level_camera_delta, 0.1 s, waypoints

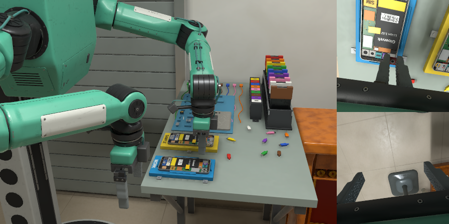R -100 518 732, 0 100 0, 18 0 98, 110. L 87 604 1044, -1 100 0, 18 0 98, 12. Base. Camera 666, -1 41 91, 100 3 0

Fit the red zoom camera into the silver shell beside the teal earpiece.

R500500500500500500500 L501512464499500499499 B500500500
